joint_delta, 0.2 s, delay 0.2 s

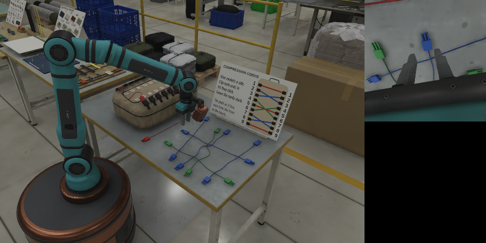R joints 15 0 115 2 67 48, 604 -140 80, -2 3 -100, 89 45 -1, 34. Camera 107 -1217 884, 34 76 -56, 91 -41 0

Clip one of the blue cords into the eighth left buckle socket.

R497511517485457506500
